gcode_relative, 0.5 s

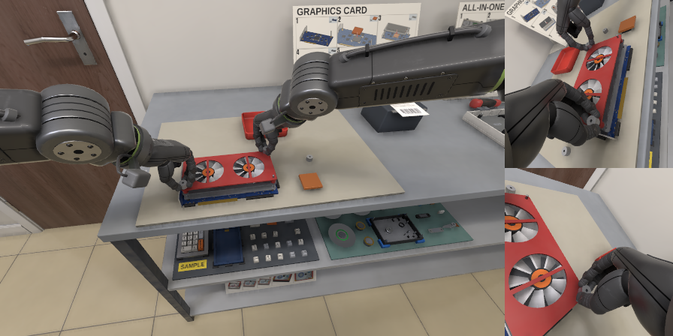R 510 -94 66, -2 -1 -100, 91 41 -2, 7, tips 13 29 104, 20 47 105, 5 50 106, -8 33 50, -18 33 45. L 430 84 65, -2 1 -100, -72 69 2, 6, tips 12 -30 104, 21 -48 105, 5 -50 105, -8 -34 49, -17 -33 44. Base. Camera 134 -12 386, 70 -10 -71, -14 -99 0

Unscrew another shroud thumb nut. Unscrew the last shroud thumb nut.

T1 G91 G1 X-0.4 Y-0.1 Z0.0 A0.4 B-0.2 C54.9 S0.0
T1 M100 (ring) -0.9 0.8 -1.9
T1 M100 (little) -0.2 1.0 -0.8
T2 G91 G1 X-0.2 Y-1.1 Z-0.6 A0.4 B0.0 C55.3 S0.0
T2 M100 (thumb) 0.2 0.6 1.1
T2 M100 (index) -0.3 1.6 -1.0
T2 M100 (ring) -0.9 -1.6 -1.9
T2 M100 (little) -0.4 -1.0 -0.6
